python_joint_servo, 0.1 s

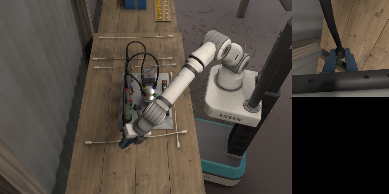R joints -63 41 71 152 -44 -48, 464 628 1086, 49 23 -84, -66 -54 -53, 18. Torso joints 531. Base. Camera 228 1122 2057, 18 -61 -77, -96 -28 0
arm.servo_j([-1.099, 0.714, 1.246, 2.645, -0.775, -0.832])
arm.gripper.move(0.018)
torso.move(0.531)
base.move(0.000, 0.000, 0.000)

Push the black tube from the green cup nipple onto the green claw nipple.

arm.servo_j([-1.124, 0.599, 1.411, 2.501, -0.841, -0.749])
arm.gripper.move(0.000)
